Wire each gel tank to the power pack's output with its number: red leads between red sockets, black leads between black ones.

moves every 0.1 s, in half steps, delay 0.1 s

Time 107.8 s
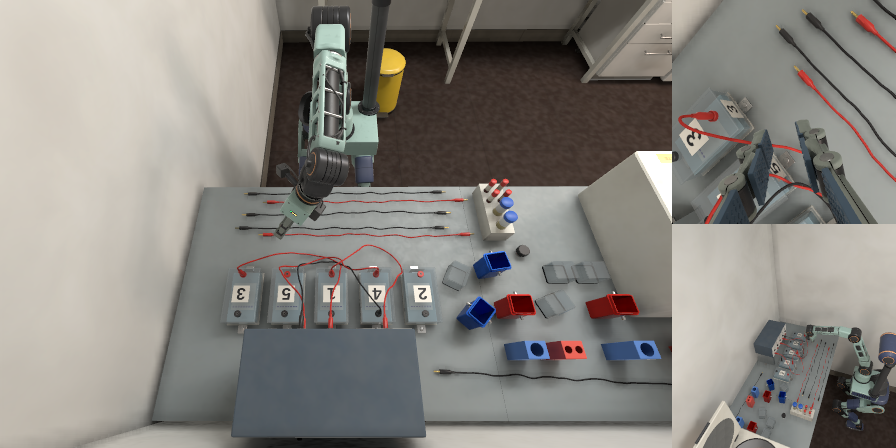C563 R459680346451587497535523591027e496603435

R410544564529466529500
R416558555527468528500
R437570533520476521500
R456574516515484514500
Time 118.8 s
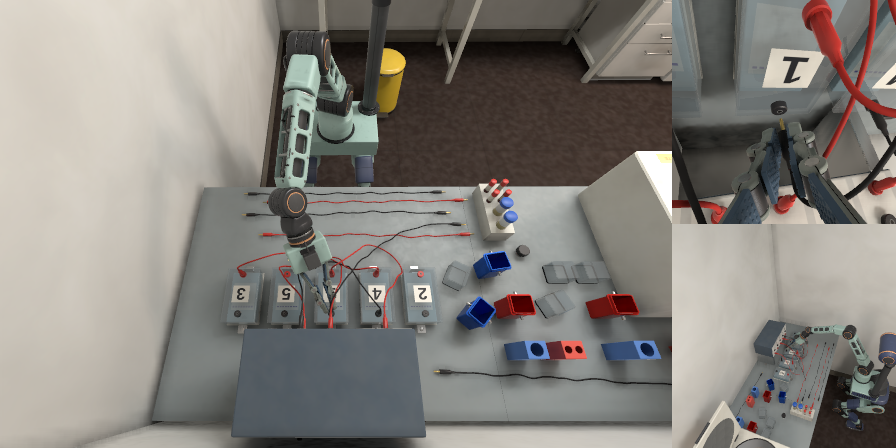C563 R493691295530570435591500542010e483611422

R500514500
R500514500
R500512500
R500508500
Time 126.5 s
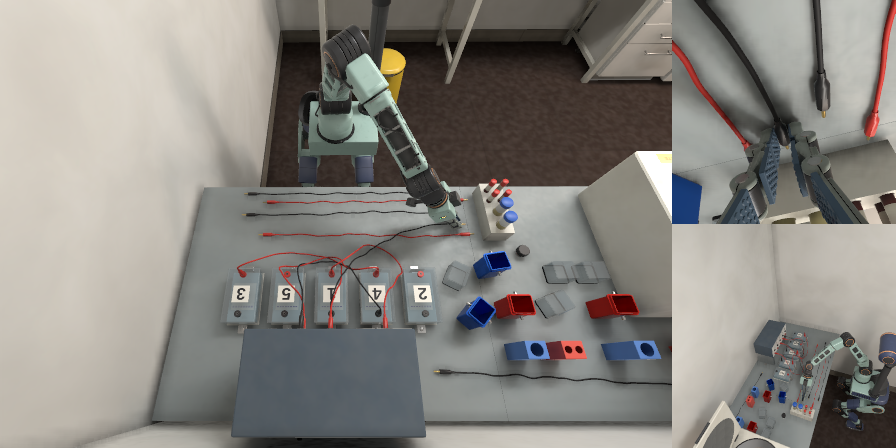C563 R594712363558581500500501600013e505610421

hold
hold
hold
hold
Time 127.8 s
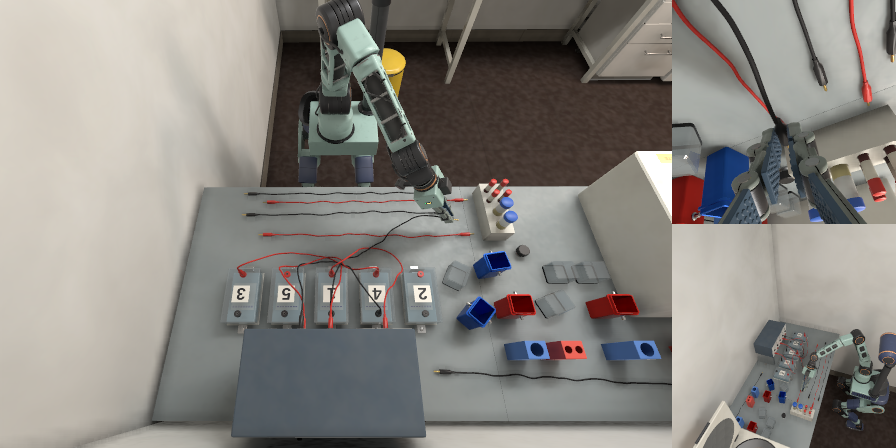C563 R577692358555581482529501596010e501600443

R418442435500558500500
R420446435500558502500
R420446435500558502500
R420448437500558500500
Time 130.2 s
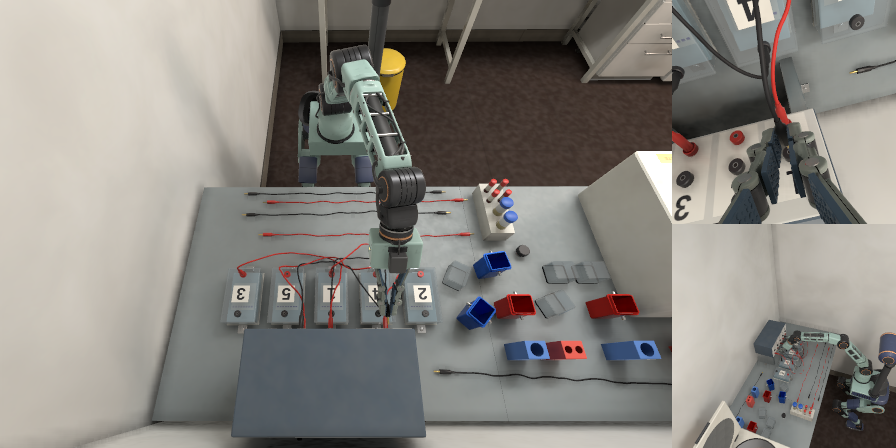C563 R527665288500582442600500500010e508616414

R501500484
R501500480
R500500474
R501502469498500500500
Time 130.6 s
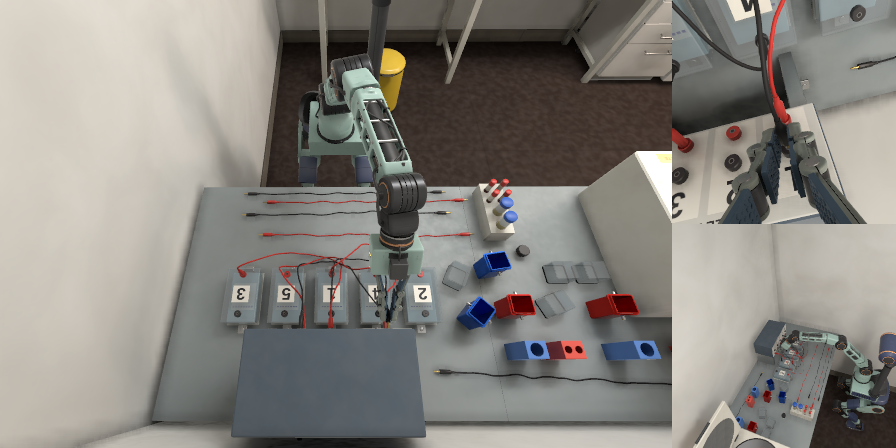C563 R527665285500582443600500500010e509621409

R501502467
R501502469
hold
hold
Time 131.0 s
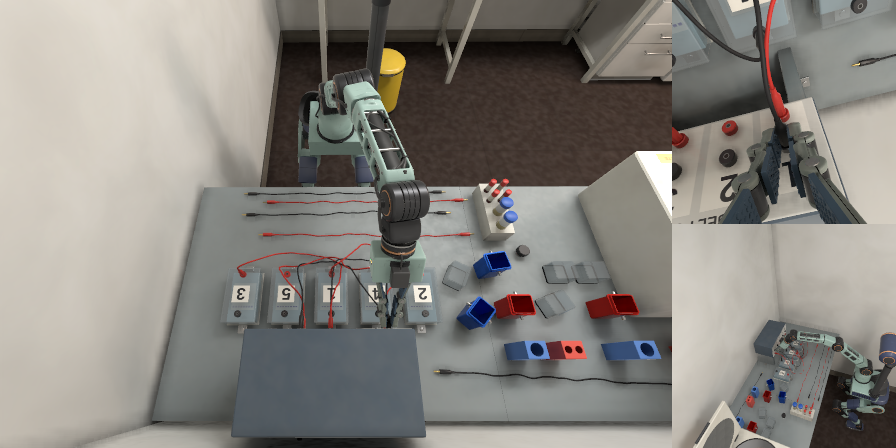C563 R527665283500583444600500500010e510625405

R502502486
R501502494
R500502498
R500502502
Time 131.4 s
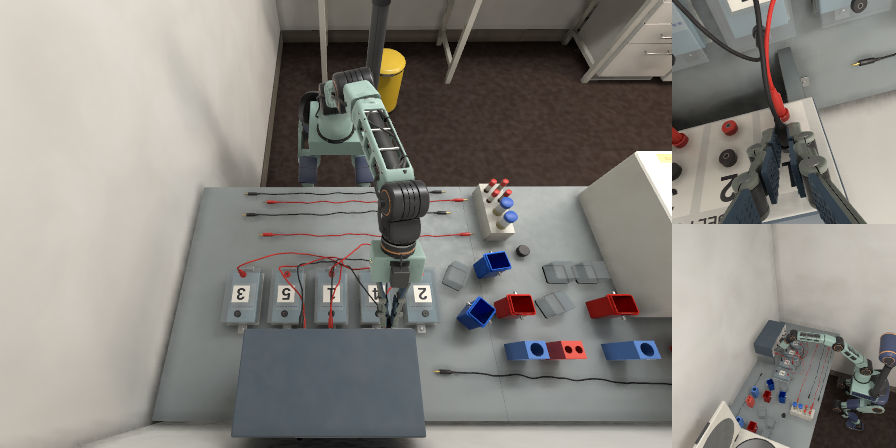C563 R527665283500582443600500500010e509622408

R500500502
R500500502
hold
hold
R500500502500500500514
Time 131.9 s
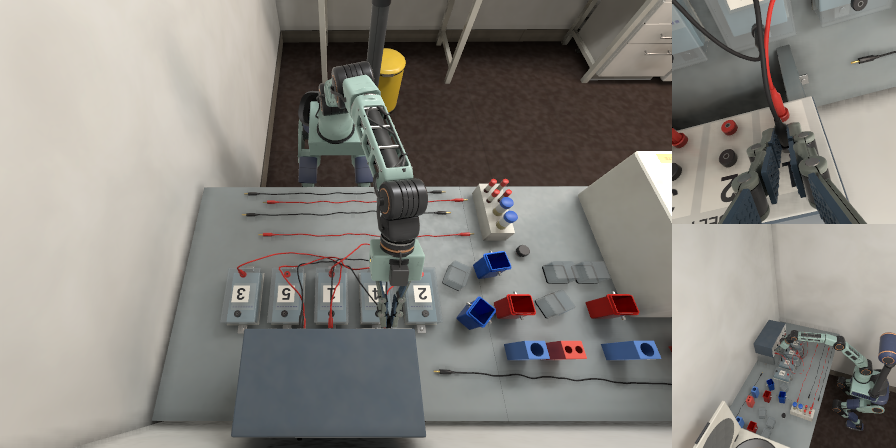C563 R527665283500581442600500500010e509621409

hold
hold
hold
hold
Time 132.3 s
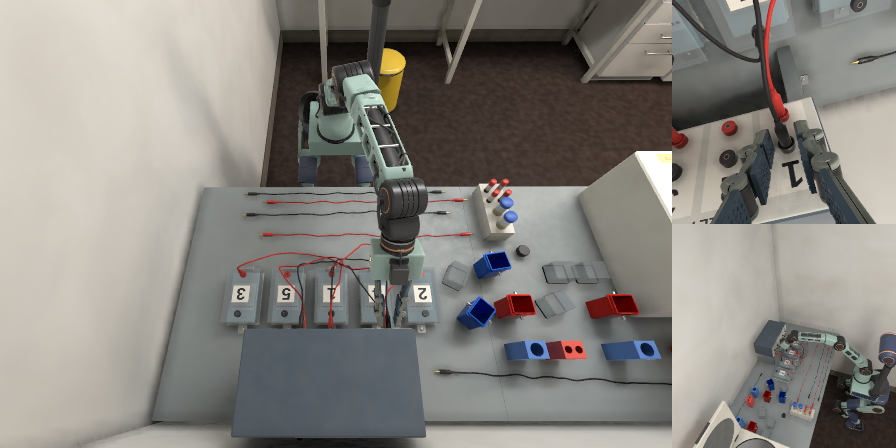C563 R528665283500581442600500500024e509621409

hold
R500476514
R499452529
R494430546502498502500
R485434557507492505500
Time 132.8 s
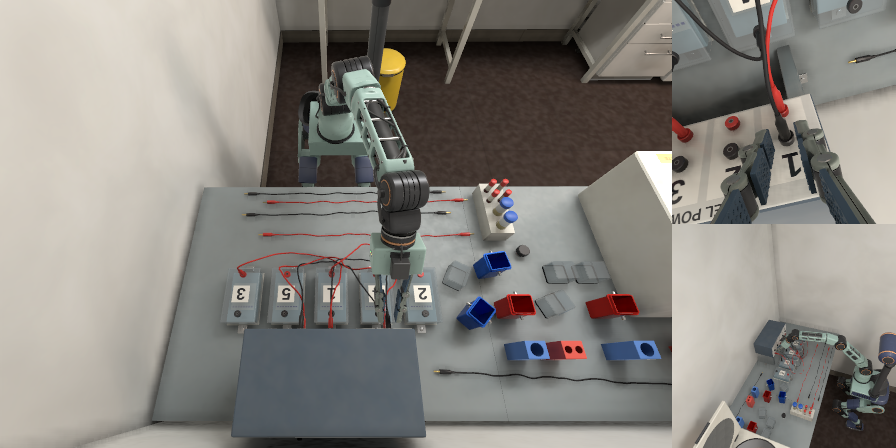C563 R527659287500581442600500500024e508617413

R461464570517482515500
R438502578524472524500
R429530573531466529500
R429538569531464529500
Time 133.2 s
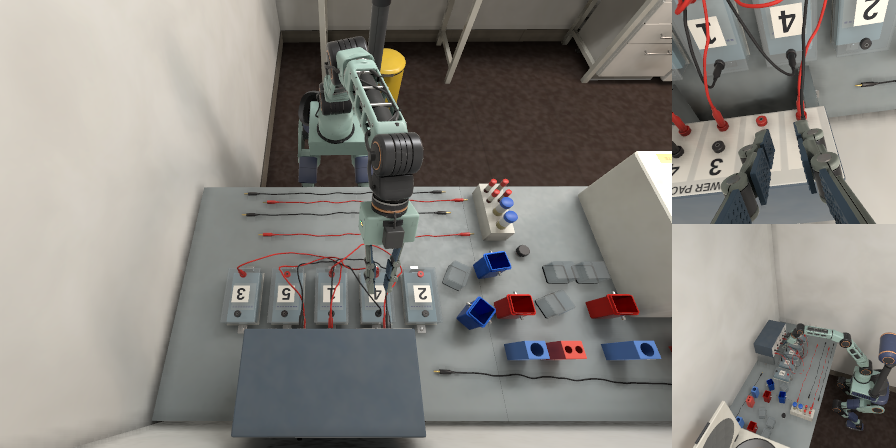C563 R518653302497588452598512516024e504611420

R432544562531464529500
R434540562532466531500
R435540562532466531500
R437538559531466529500
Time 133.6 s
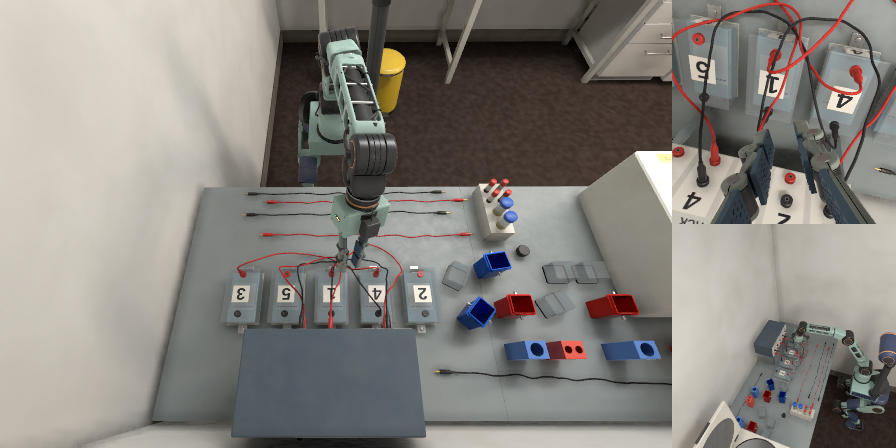C563 R503662316486595471585526545024e501609423

R435536560531466529500
R437536557532466531503
R435538560532464531500
R435538558531464529500
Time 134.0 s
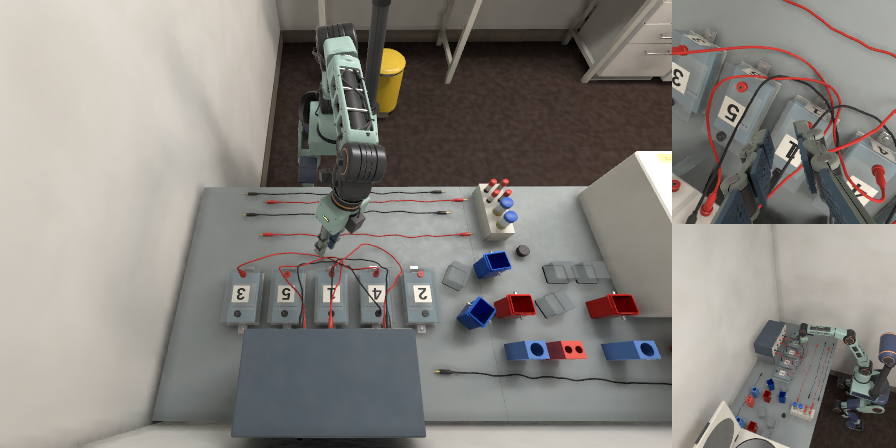C563 R489670329470595487563530572027e499607426

R433536560529466529500
R433538560530466531500
R432540562530466531500
R431544560529466529500
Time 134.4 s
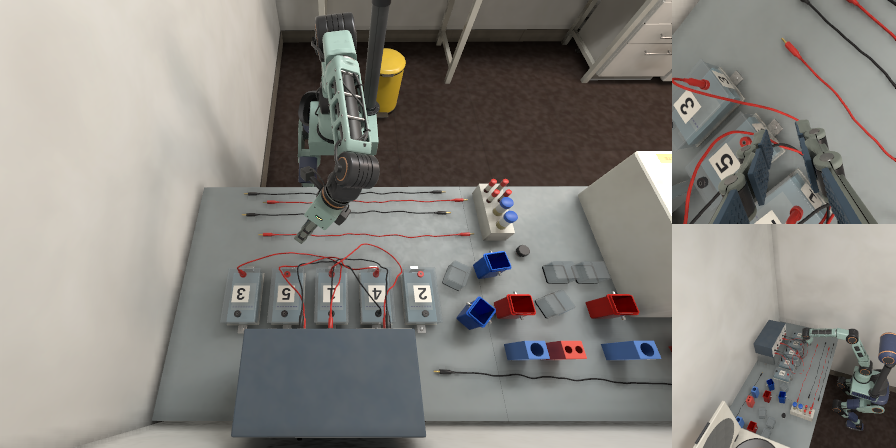C563 R474679342451587497535523591027e499605431

R429556559529468528500
R431566550527470526500
R447574531522476521500
R462574515515484514500
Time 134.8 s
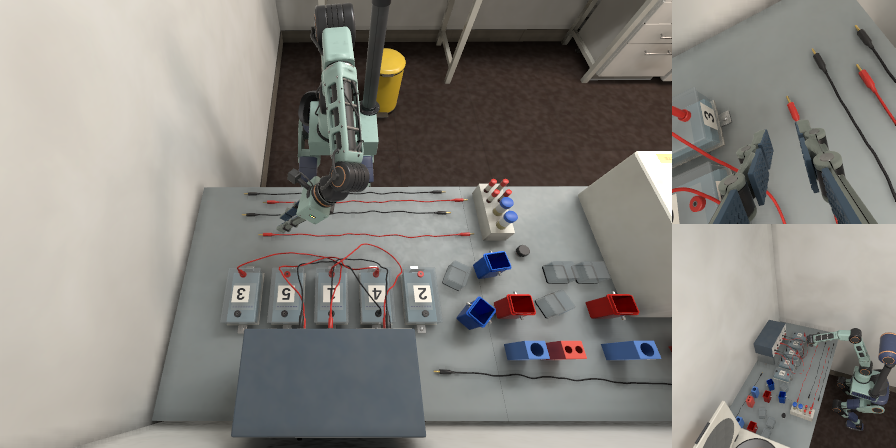C563 R459692353435576500509508599027e498604433

R474566504510490510500
R480554503507494507500
R492530501503496504500
R498510500500498500500
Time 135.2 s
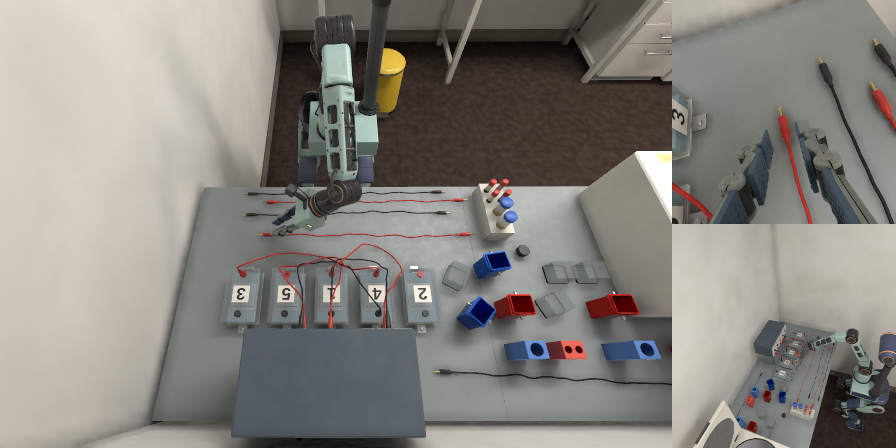C563 R454705355429571501501501600027e499607427

hold
hold
R473520498500500500496
R451538498500498500500
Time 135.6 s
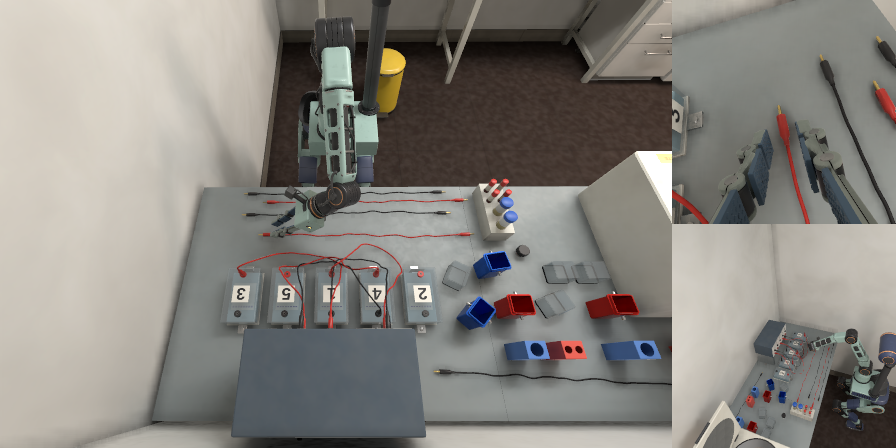C563 R454705355430571500500501600027e498607426

R457536499
R484522499
R496512499
R498508500
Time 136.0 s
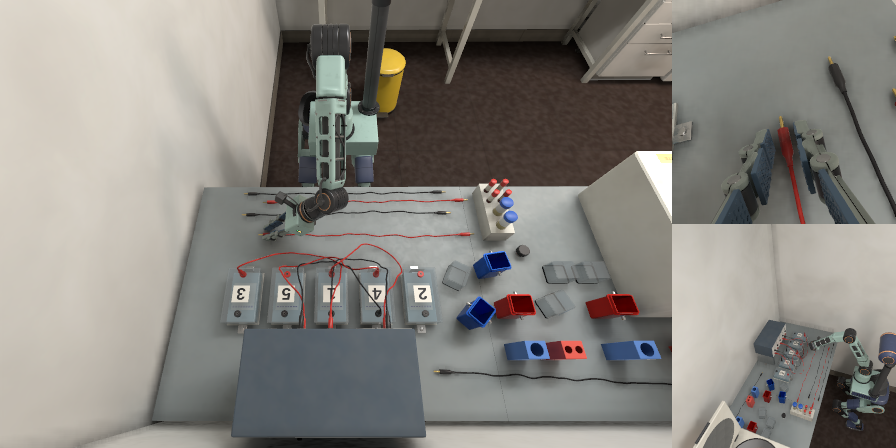C563 R447712354430571499500501600023e496609424

R500506500
hold
hold
R500506500500500500490
R500506500500500500490
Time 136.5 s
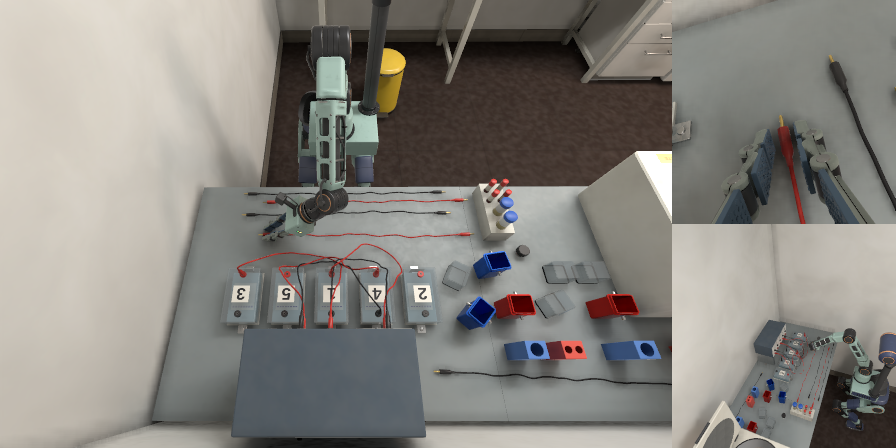C563 R446712354429571499500501600021e496609424

R500506500500500498490
R500504500500500498487
hold
hold
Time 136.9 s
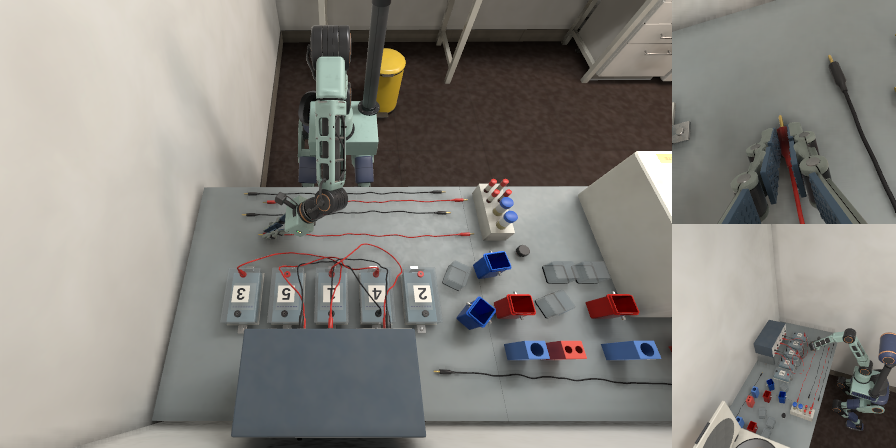C563 R446712354429571499500501600010e496609424

hold
hold
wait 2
R516480499497504494500
R532456499494508487500
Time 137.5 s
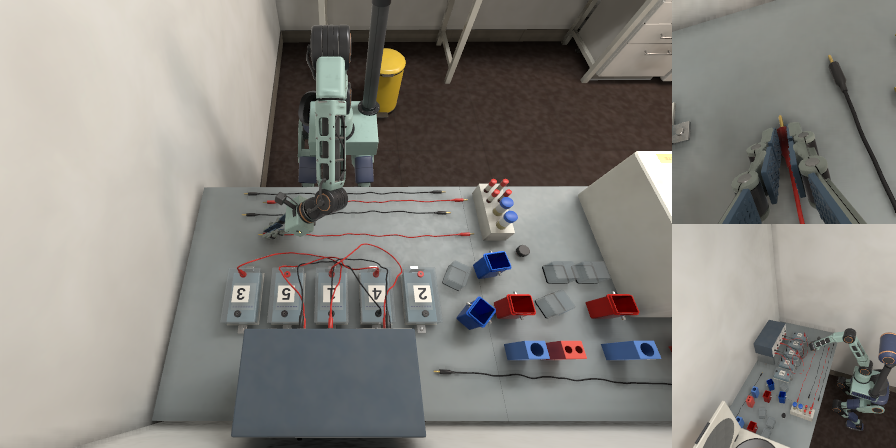C563 R447712355430571499500501600010e496608425

R535432500486512480500
R526430500483518472500
R498444500478522465500
R469466499475526460500
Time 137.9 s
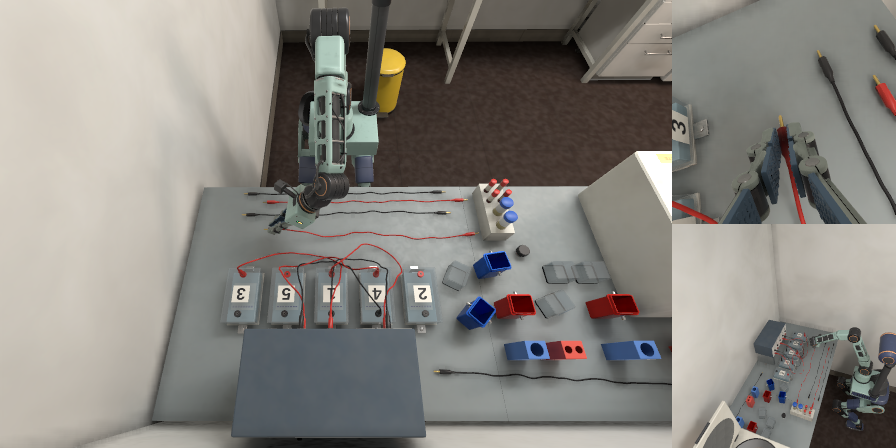C563 R453699354443582498512511599010e494602436

R449482499475526458500
R441490498475526458500
R441494498473526458500
R445494497473528458500
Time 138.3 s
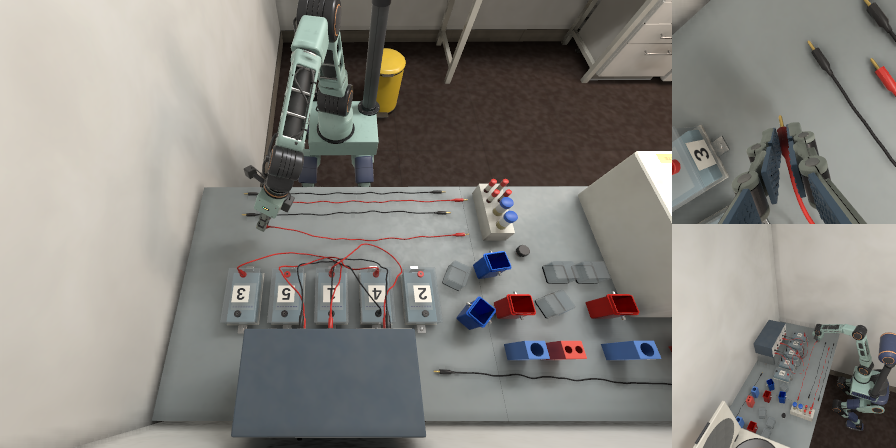C563 R442695354470595489536522591010e487601441

R455490496473528458500
R468486491473526458500
R488478488471526460500
R506472487473528458500
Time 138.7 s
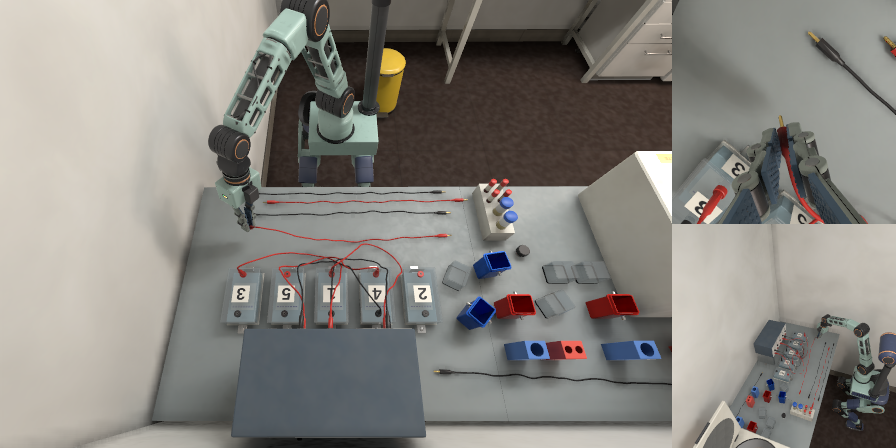C563 R433692353496596473561524576010e479601444

R528464483473528458500
R547460480473526458500
R565456475473526458500
R572460467475524460500
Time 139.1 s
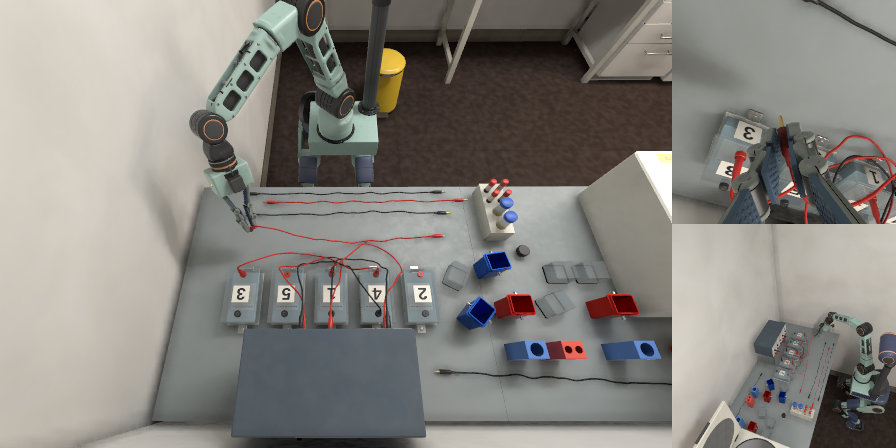C563 R440684349517586452581515557010e480600450

R570488449478520465500
R562516435483516472500
R547536433489510482500
R534540439494506491500
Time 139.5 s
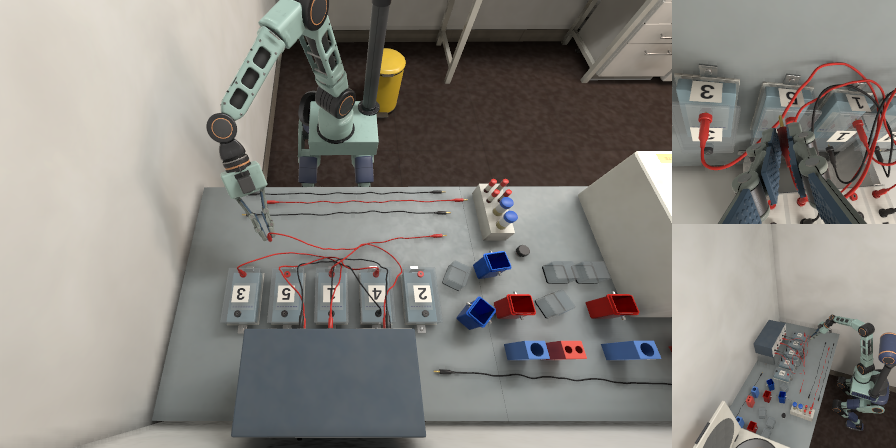C563 R454683338529573437590502543010e479600448

R527532447
R524518449
R523508454498500500500
R520506460
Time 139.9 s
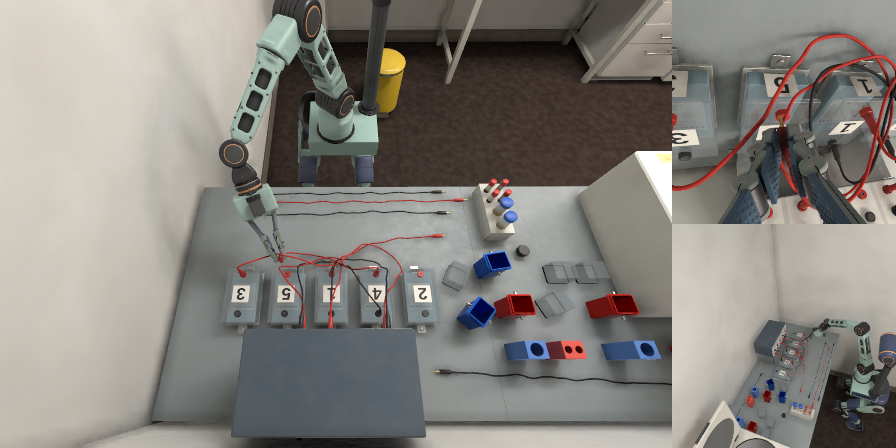C563 R460689326529571436591500542010e476603441

R512502476
hold
hold
hold
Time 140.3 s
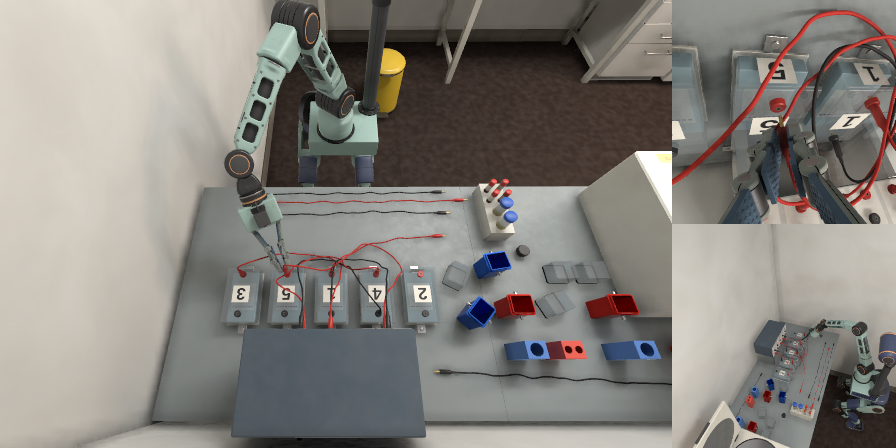C563 R462689322529571435591501542010e476604439

R498506500
R498512502
R500514502
R502514500
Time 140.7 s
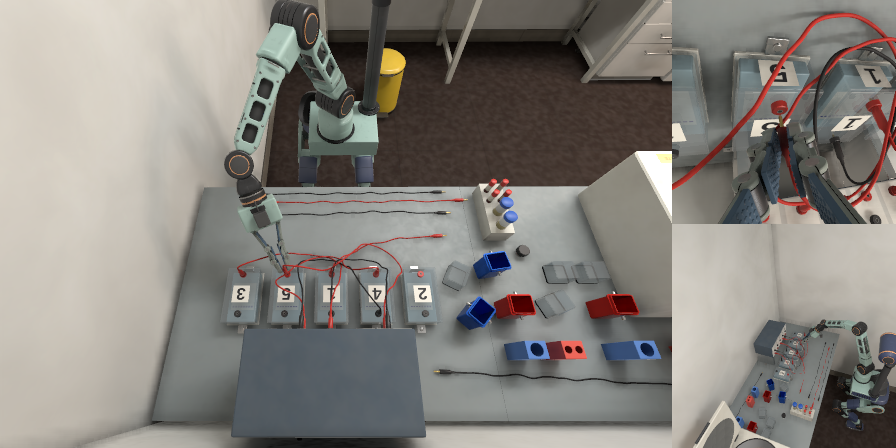C563 R462691322529570435591501542010e475604439

R500520500
R500528500
R498536502
R498542500
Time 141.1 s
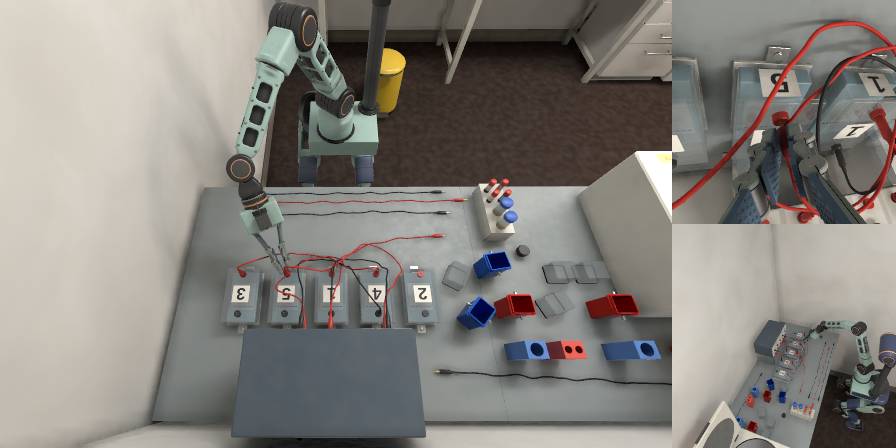C563 R462695322529570435591501542010e474605438

R500542500
hold
hold
hold
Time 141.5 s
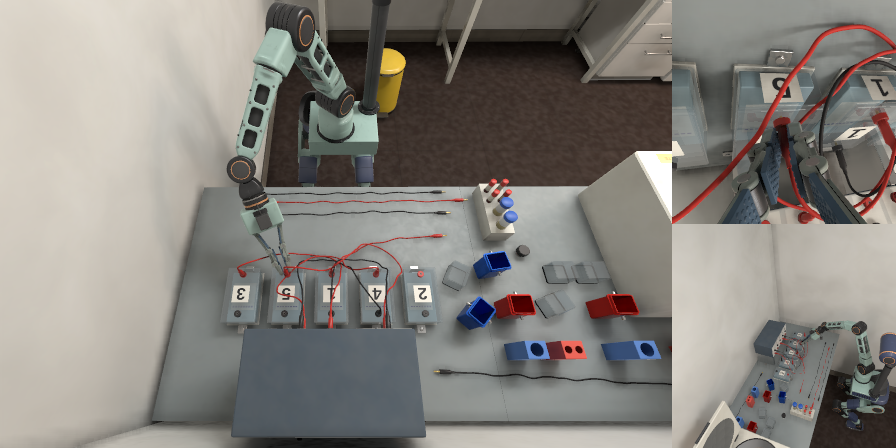C563 R462696322530568433591501542010e473606438

R500518500
R500504500509500503510
R500502502507500503508
hold
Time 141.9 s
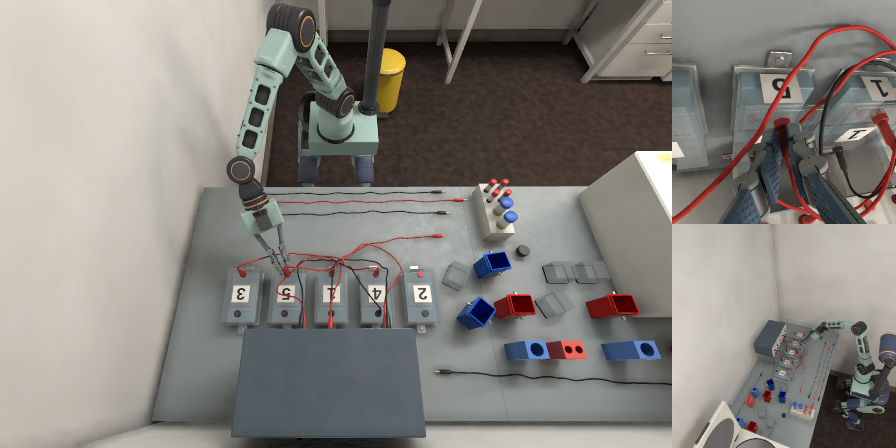C563 R462696322529570435591501542013e474606438

R500498500
hold
hold
R498494500
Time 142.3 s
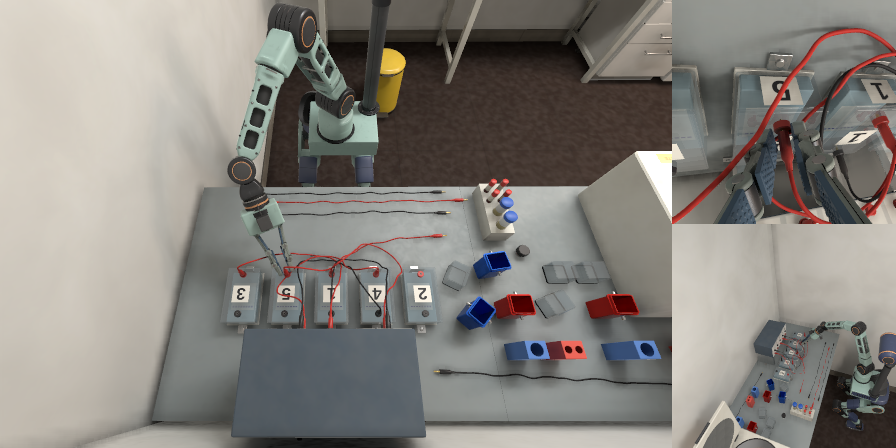C563 R462696322529571435591501542018e474605437

R498492502
R500494502
hold
hold
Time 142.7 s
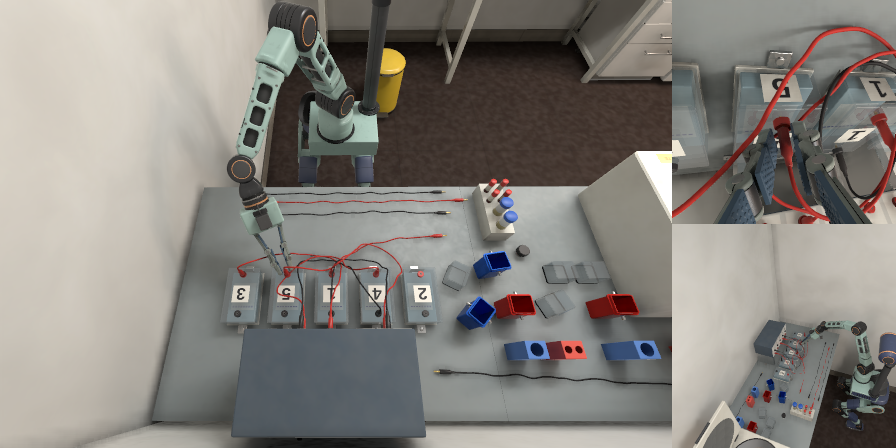C563 R462695322529571435591501542018e474605438

R500500500500500500482
hold
hold
R500500500
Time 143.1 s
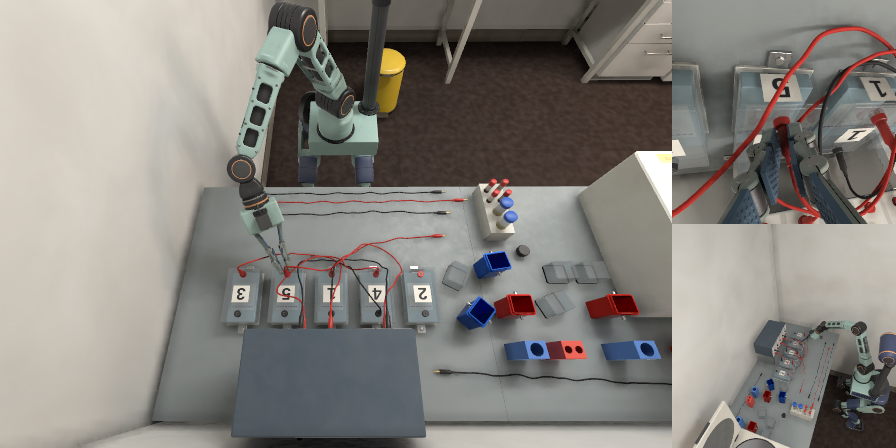C563 R462695322529571435591501542010e474605438

hold
hold
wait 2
R500508498
R501518496
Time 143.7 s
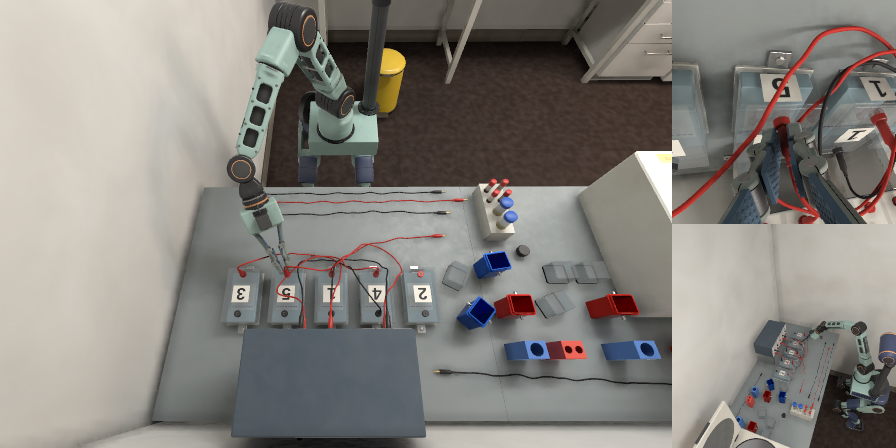C563 R462695322529571435591501542010e474605438

R501534496
R502548498
R502546498
hold
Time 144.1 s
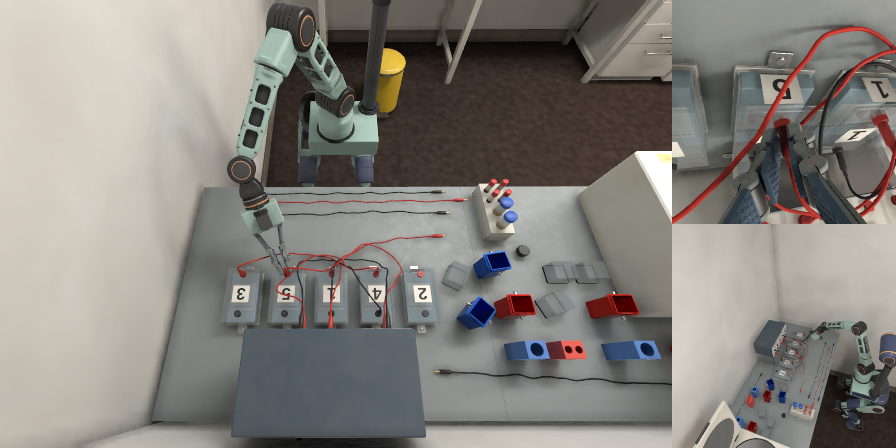C563 R462696322529568433591502542011e472606437

R500538498508500501500
hold
R500532500
R500518498
